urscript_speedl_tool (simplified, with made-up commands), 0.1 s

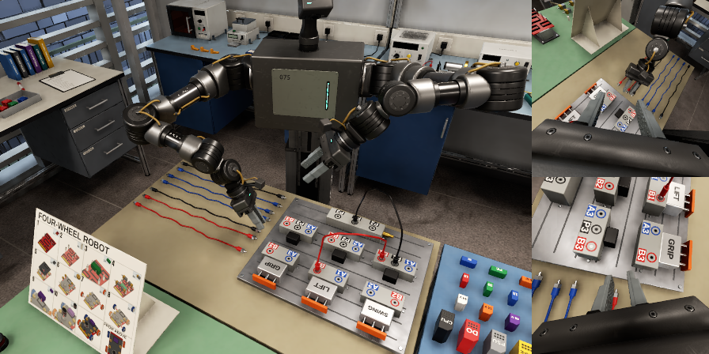R -53 851 828, 48 85 -24, -10 -22 -97, 24. L 86 598 772, -71 71 0, -1 0 100, 54. Base. Camera 940, -3 62 78, 100 4 0

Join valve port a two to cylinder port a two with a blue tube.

right: speedl(in_tool([-0.037, 0.002, 0.018, -0.06, -0.05, 0.96]), a=5)
right: rq_move(200)
left: speedl(in_tool([0.039, 0.056, 0.128, -0.03, -0.06, 0.04]), a=5)
left: rq_move(114)
set_base([0.000, 0.000, 0.00])
